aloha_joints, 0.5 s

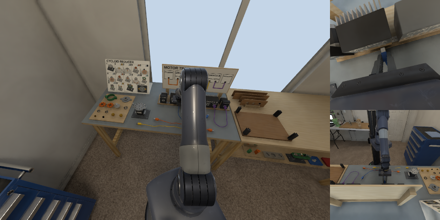R joints 20 60 72 -7 23 13, 646 -223 55, 39 -19 -90, -45 -89 -1, 14. Torso joints 538. Base. Camera 16 126 762, 63 -23 -74, -33 -94 0
[0.349, 1.041, 1.259, -0.117, 0.393, 0.223, 0.13, 0.538, 0.000, 0.000, 0.000]

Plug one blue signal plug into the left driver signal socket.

[0.352, 1.065, 1.204, -0.106, 0.424, 0.208, 0.00, 0.538, 0.000, 0.000, 0.000]
